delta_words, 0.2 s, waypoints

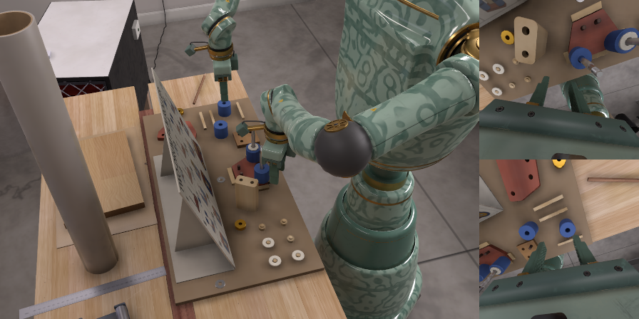R -72 845 1156, 1 100 1, -8 -1 100, 52. L 65 861 836, -1 100 0, 35 1 94, 39. Base. Camera 959, -2 70 72, 100 3 0

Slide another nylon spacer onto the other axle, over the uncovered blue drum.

R right 0 L left 9 down 14 near 55 tipaway 0 B500500500
